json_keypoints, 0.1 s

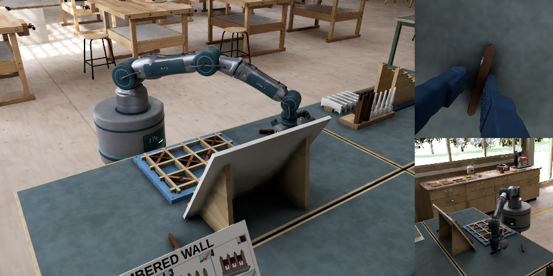R 763 185 7, 1 2 -100, 39 92 2, 24. Base. Camera 1267 -1145 825, -50 72 -47, 82 57 0
{"arm": {"points": [761.9, 183.2, 127.2, 754.3, 164.8, 6.8, 771.3, 205.4, 7.6]}, "base": [0.0, 0.0, 0.000]}

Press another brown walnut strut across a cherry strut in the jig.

{"arm": {"points": [762.2, 183.4, 127.3, 759.2, 176.1, 7.2, 767.0, 194.5, 7.5]}, "base": [0.0, -0.1, 0.000]}
